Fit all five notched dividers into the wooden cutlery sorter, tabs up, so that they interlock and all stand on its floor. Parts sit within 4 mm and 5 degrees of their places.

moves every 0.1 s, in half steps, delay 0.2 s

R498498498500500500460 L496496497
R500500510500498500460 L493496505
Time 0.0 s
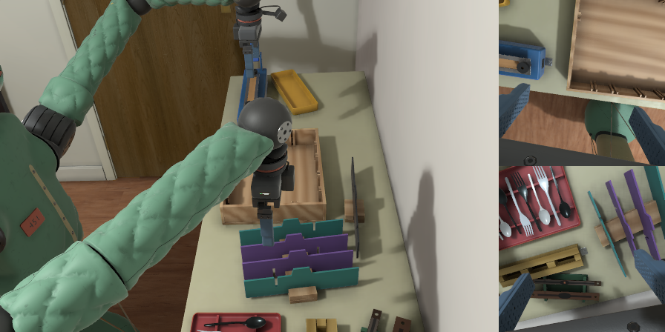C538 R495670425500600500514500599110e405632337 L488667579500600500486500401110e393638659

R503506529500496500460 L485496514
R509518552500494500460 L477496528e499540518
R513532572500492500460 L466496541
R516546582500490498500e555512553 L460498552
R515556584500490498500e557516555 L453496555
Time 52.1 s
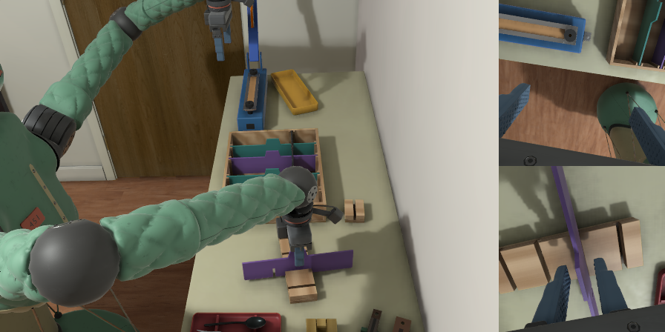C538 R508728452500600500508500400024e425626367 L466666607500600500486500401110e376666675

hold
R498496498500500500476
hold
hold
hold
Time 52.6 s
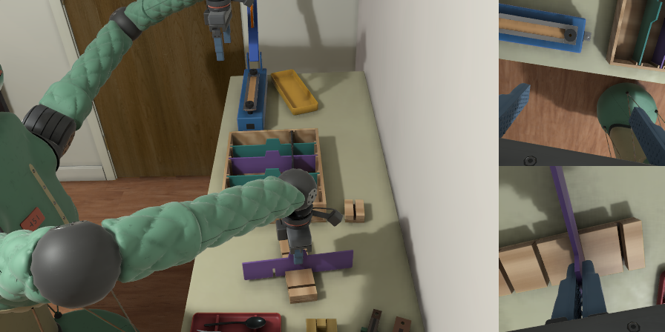C538 R508729452500600500508500400003e426627367 L466666607500600500486500401110e376666675

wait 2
R498484498
R498466498
R498442500e496482511
R496422501500498500500
R497404504500492500500
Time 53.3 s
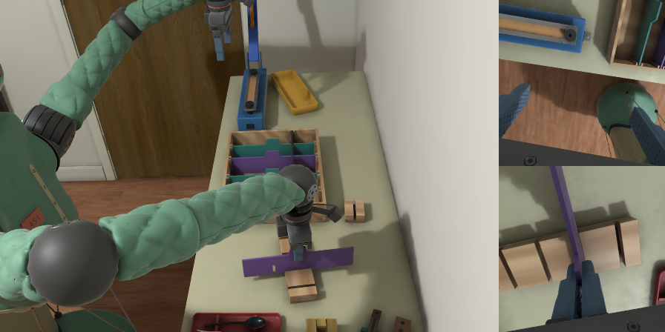C538 R508725452500600500508500400003e425626366 L466666607500600500486500401110e376666675

R497402508500486500500
R495424515500474500500
R492456523500466500500
R493482527500460500500e518510522
R493492527500460500500
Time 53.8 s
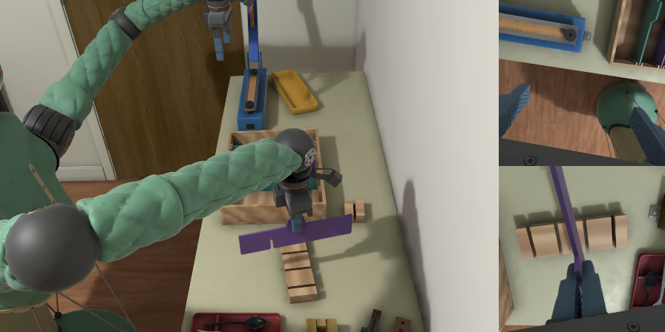C538 R508704455500600500522500402003e420619367 L466666607500600500486500401110e376666675

R491496527500460500500
R491496527500460500500
R491498525500460500500
R493498527500460500500
R493498527502462500500
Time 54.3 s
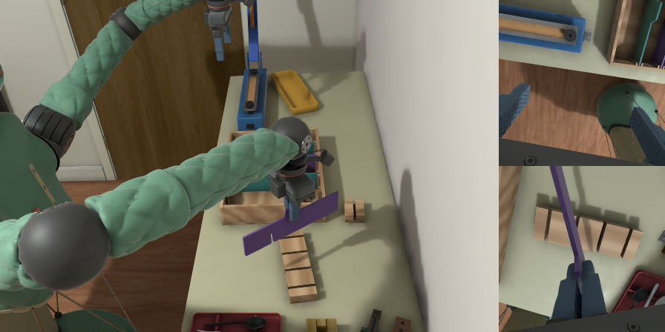C538 R506703462500600499555500416003e423621369 L466666607500600500486500401110e376666675

R493496527502462500500e523516520
R491496525500460500500
R491498527500460500500
R491498525500462500500
R493498525500460500500
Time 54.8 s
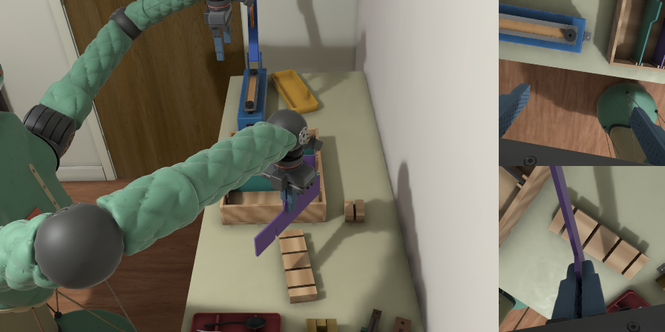C538 R505703470500600500581500441003e426623372 L466666607500600500486500401110e376666675

R493496525500460500500
R491498527500460500500
R491498527500460498500e520516524
R491496527500460498500e520516524
R491496527500460500500e520518524
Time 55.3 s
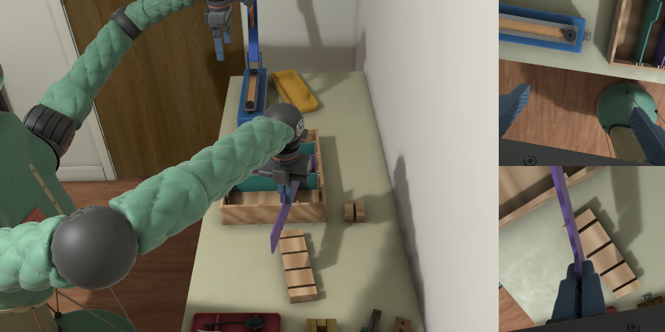C538 R503703477500600499596500473003e430627374 L466666607500600500486500401110e376666675

R491496527502462500500e522522524
R493498527502460500500e522522524
R493498527500460500500
R491498527500460500500
R491496527500460500500
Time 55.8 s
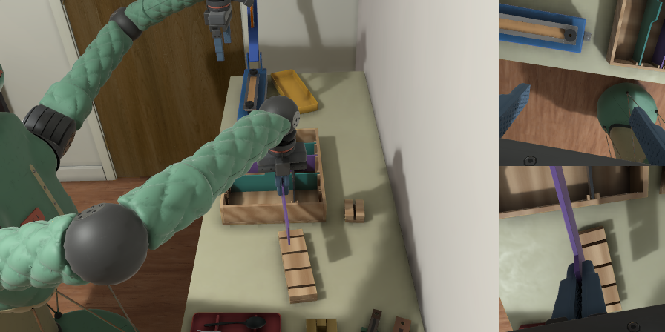C538 R502703484500600500600500508003e433630378 L466666607500600500486500401110e376666675

R491496525500460500500
R493498525500462500500
R493496525500462500500
R491496527500460500500e519516528
R491498527500460500500e517516528
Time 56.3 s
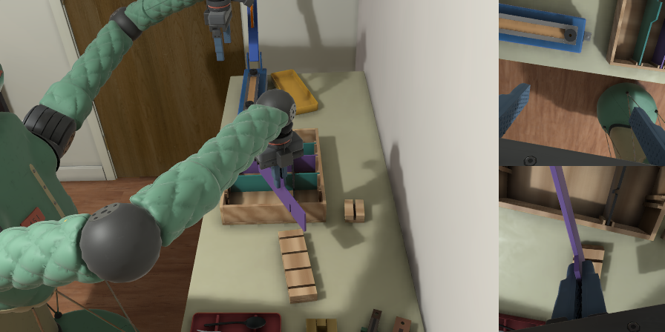C538 R500703491500600500590500543003e437634382 L466666607500600500486500401110e376666675

R493498525500462498500e517518528
R493498525502460500500e519522528
R493496527502460500500
R491496527500462500500
R491496527500462498500
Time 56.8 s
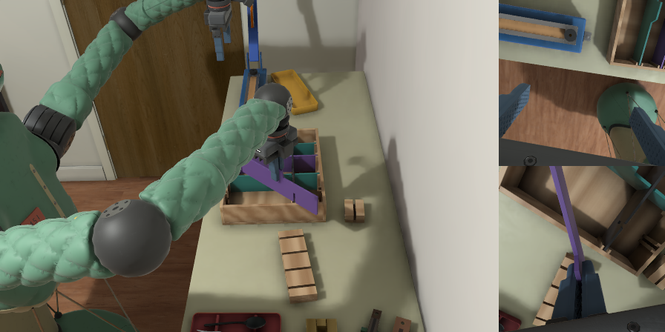C538 R499703499500600500569500572003e439636386 L466666607500600500486500401110e376666675

R491496525500460500500
R491498527500460500500
R491498527500460500500
R493498525500462500500
R493500525500460500500
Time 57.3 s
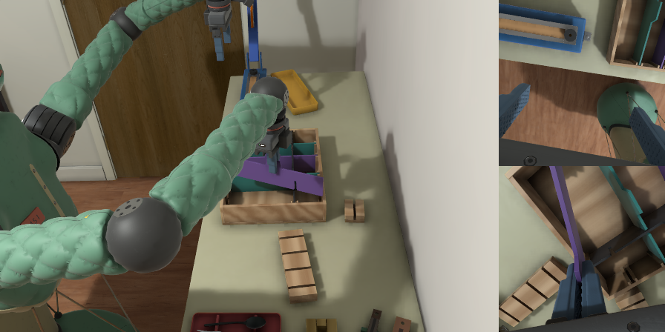C538 R497703506500600500540500592003e443640391 L466666607500600500486500401110e376666675

R491506527500460500500e517522531
R492520523500466500500e515524527
R495534515500476498500e516528523
R497538508500486500500e515532517
R498534502e512528512
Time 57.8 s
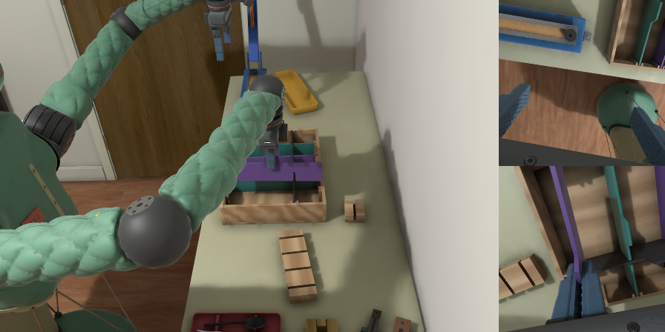C538 R496707513500600500508500600003e445643396 L466666607500600500486500401110e376666675

R498518498
hold
R496494499
R496496499
hold
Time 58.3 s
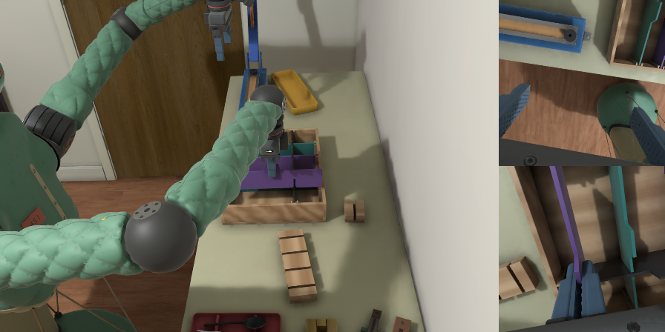C538 R496713513500600500504500600003e447647397 L466666607500600500486500401110e376666675

hold
R498498498
R496502497502500498500
R496504499
R496506499
R496506499
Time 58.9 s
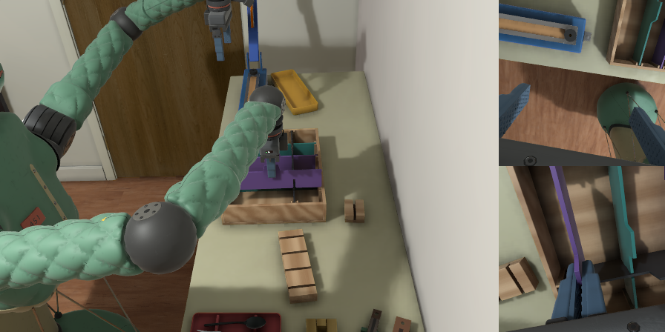C538 R496713513500600500504500600003e447647396 L466666607500600500486500401110e376666675

R498508498
R498508498
R498510498
R496510499
R496510499
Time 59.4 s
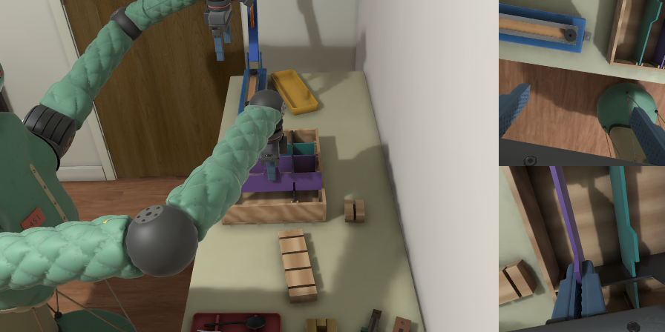C538 R496716513500600501504499600003e447649396 L466666607500600500486500401110e376666675

R498508500
R498508498
R498508498
R498510498
R498508498
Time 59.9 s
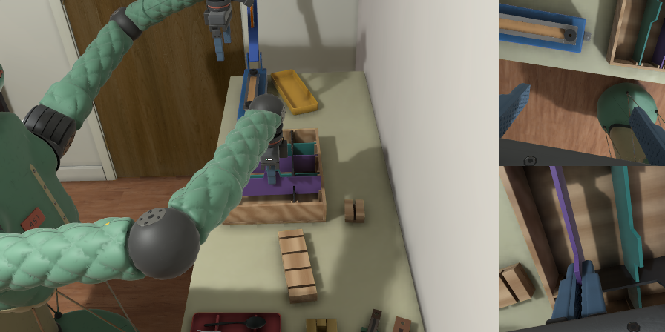C538 R496719513500600500504500600003e448650396 L466666607500600500486500401110e376666675

R498508500
R496508499
R496510499
R498510498
R498508498
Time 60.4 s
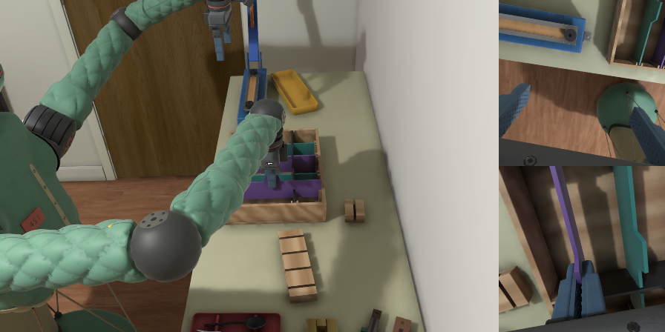C538 R496722514500600500504500600003e448652396 L466666607500600500486500401110e376666675

R498508498
R498508500
R498510500
R498510500
R498508498
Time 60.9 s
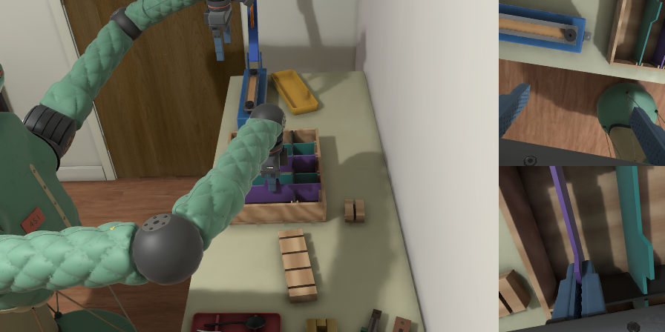C538 R496726514500600500504500600003e449654396 L466666607500600500486500401110e376666675

R498508498
R496508497
R496510499e506508513
R498508500
R498506500
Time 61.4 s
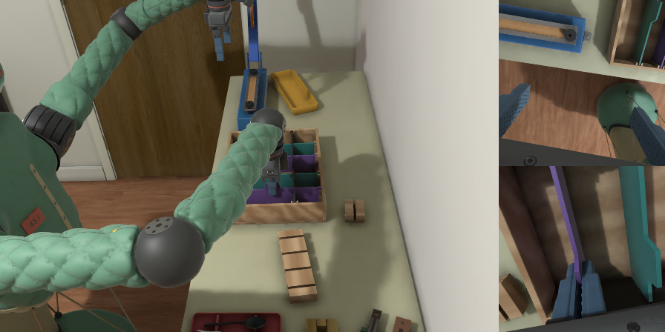C538 R496729513500600501504499600003e449656396 L466666607500600500486500401110e376666675

hold
hold
R498498498
R498498498500500500500
hold
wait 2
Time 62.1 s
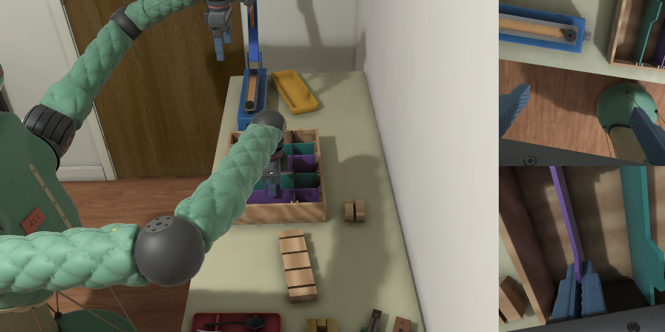C538 R496730513500600500504500600003e449655396 L466666607500600500486500401110e376666675

hold
R498496498
hold
hold
R498496500500500500513
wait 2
R496498497
R496496497500500500522
R498480498500500498500
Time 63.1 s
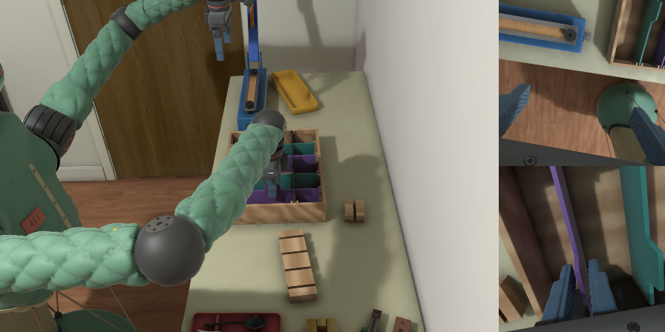C538 R496730514500600500504500600016e449655397 L466666607500600500486500401110e376666675

R498460500
R496432499
R492412497
R476402487e485456495
R457406478
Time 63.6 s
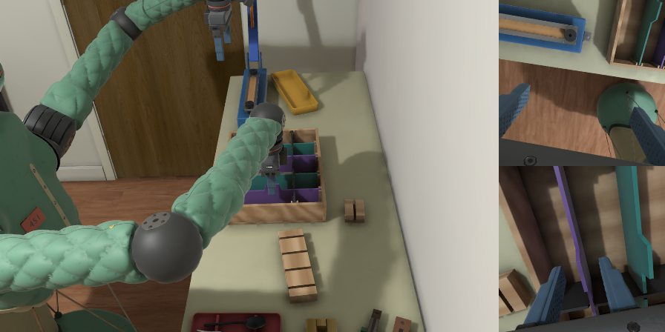C538 R496722513501600500504500600038e448652396 L466666607500600500486500401110e376666675

R443418469
R437440468
R446456472
R461472481
R477484490
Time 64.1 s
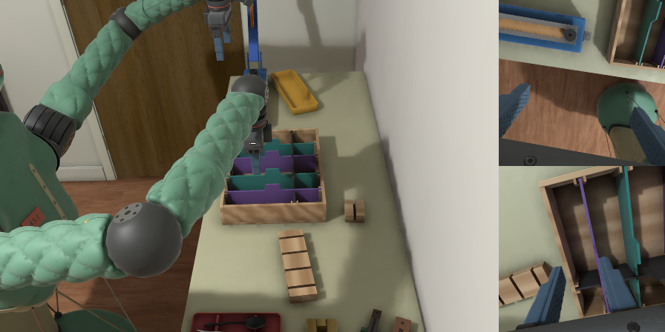C538 R485701508501600500504500600038e442640388 L466666607500600500486500401110e376666675

R491492496
hold
hold
hold
hold
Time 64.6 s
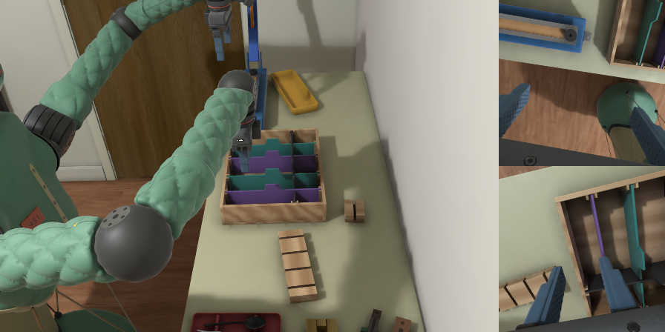C538 R480698506501600500504500600038e440638385 L466666607500600500486500401110e376666675

hold
hold
hold
hold
hold
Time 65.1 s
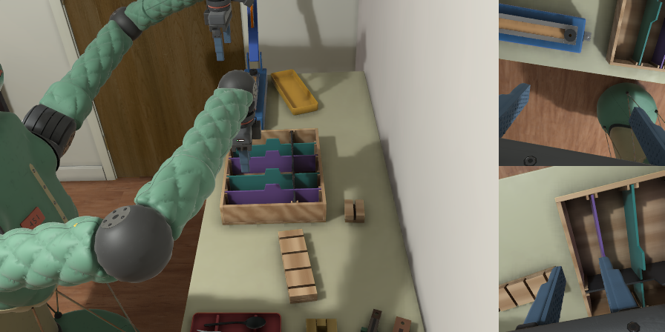C538 R480698506501600500504500600038e440638385 L466666607500600500486500401110e376666675

hold
hold
hold
hold
hold
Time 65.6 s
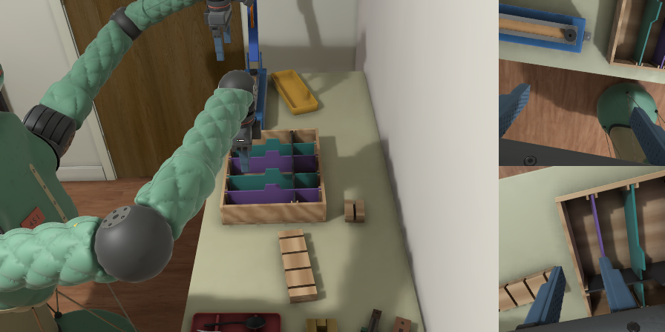C538 R480698506500600500504500600038e440638385 L466666607500600500486500401110e376666675

done
